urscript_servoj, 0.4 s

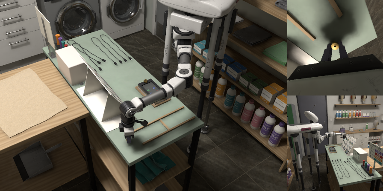R joints -31 94 95 60 83 87 23, 898 17 26, -1 -1 -100, 78 63 -1, 22. Torso joints 624. Base. Camera 1764 594 1287, -64 -36 -68, -51 86 2
servoj([-0.5459, 1.6335, 1.6649, 1.0387, 1.4556, 1.5234, 0.4079])
rq_move(203)
set_torso([0.624])
set_base([0.000, 0.000, 0.0000])

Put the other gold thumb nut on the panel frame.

servoj([-0.7205, 1.7235, 1.6030, 1.3728, 1.4042, 1.5653, -0.0242])
rq_move(254)
set_base([0.000, 0.000, -0.0001])
